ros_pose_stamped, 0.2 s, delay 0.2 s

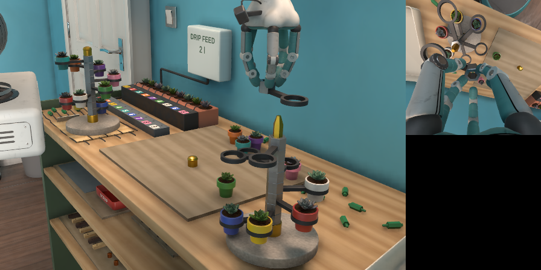R 571 -82 323, 0 1 -100, 37 93 1, 54, tips 0 -35 147, 20 -4 152, 20 29 146, -21 28 147, -20 -4 152. Camera 160 -844 504, 33 89 -33, 94 -35 0
pose: {position: {x: 0.5708, y: -0.0819, z: 0.3234}, orientation: {x: -0.188, y: -0.982, z: -0.004, w: 0.000}}
gripper: {position: 0.0538}
thumb: {thumb_x: 0.0000, thumb_y: -0.0349, thumb_z: 0.1467}
index: {index_x: 0.0196, index_y: -0.0041, index_z: 0.1518}
middle: {middle_x: 0.0202, middle_y: 0.0285, middle_z: 0.1462}
ring: {ring_x: -0.0206, ring_y: 0.0281, ring_z: 0.1465}
little: {little_x: -0.0198, little_y: -0.0039, little_z: 0.1518}

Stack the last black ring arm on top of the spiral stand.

pose: {position: {x: 0.5676, y: -0.1373, z: 0.3138}, orientation: {x: -0.143, y: -0.990, z: 0.002, w: 0.000}}
gripper: {position: 0.0537}
thumb: {thumb_x: 0.0000, thumb_y: -0.0354, thumb_z: 0.1467}
index: {index_x: 0.0035, index_y: -0.0026, index_z: 0.1448}
middle: {middle_x: 0.0204, middle_y: 0.0288, middle_z: 0.1463}
ring: {ring_x: -0.0209, ring_y: 0.0289, ring_z: 0.1466}
little: {little_x: -0.0035, little_y: -0.0018, little_z: 0.1447}
